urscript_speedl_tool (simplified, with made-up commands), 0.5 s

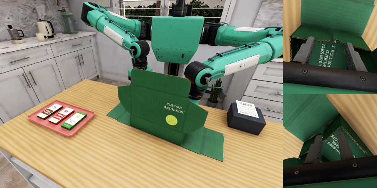R -1 352 579, 4 99 -10, 86 2 52, 30. L 195 391 419, 1 100 1, -45 1 -89, 60. Base. Camera 471, 0 53 85, 100 0 0

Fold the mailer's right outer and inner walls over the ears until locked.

right: speedl(in_tool([0.131, -0.171, 0.043, 0.18, -0.03, 1.45]), a=5)
right: rq_move(255)
left: speedl(in_tool([-0.001, 0.000, 0.000, 0.00, 0.00, 0.00]), a=5)
left: rq_move(114)
set_base([0.000, 0.000, 0.000])
